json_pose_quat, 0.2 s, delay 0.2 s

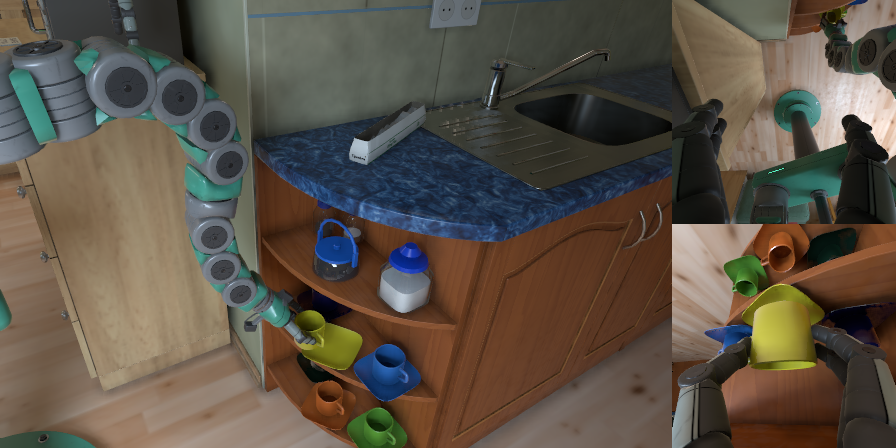R 644 -405 96, 55 -34 -76, 53 85 0, 59, tips 0 -40 145, 12 35 146, -12 38 146. L 528 -78 719, 0 0 -100, -47 -88 0, 126, tips 0 75 145, 12 -74 147, -12 -74 147. Camera 1 -908 928, 69 47 -55, 58 -81 5
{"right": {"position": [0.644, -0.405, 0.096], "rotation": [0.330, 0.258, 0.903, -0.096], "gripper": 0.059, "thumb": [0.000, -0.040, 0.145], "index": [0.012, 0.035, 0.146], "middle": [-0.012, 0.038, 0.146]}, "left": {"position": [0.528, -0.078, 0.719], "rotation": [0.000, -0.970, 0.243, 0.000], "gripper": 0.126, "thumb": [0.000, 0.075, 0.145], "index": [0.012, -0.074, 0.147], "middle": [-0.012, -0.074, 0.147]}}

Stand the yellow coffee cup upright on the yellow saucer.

{"right": {"position": [0.658, -0.415, 0.090], "rotation": [0.330, 0.258, 0.903, -0.095], "gripper": 0.044, "thumb": [0.000, -0.005, 0.135], "index": [0.012, 0.009, 0.140], "middle": [-0.012, 0.009, 0.139]}}
